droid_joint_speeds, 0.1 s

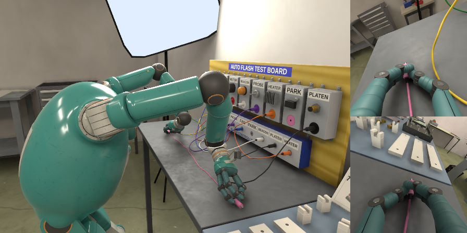R joints 125 55 -132 110 -97 97 54, 436 -394 16, -6 -85 -53, -92 -16 36, 0, tips 0 -7 143, 12 -3 142, -12 15 147. L joints 126 46 -129 107 -90 99 58, 438 330 16, -6 85 -53, 92 -16 -35, 0, tips 0 6 143, 12 3 142, -12 -15 147. Torso joints 422. Base. Camera 44 -977 462, 30 92 -25, 95 -31 -2

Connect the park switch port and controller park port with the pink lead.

[0.11, 0.05, 0.02, 0.04, 0.05, 0.07, -0.07, 1.00, 0.000, 0.000, 0.000, 0.000, 0.000, 0.000, 0.000, 0.000, 0.000, 0.07, -0.01, 0.01, 0.04, 0.05, 0.09, -0.03, 1.00, 0.000, 0.000, 0.000, 0.000, 0.000, 0.000, 0.000, 0.020, -0.010, 0.001, 0.000, 0.000, 0.00]
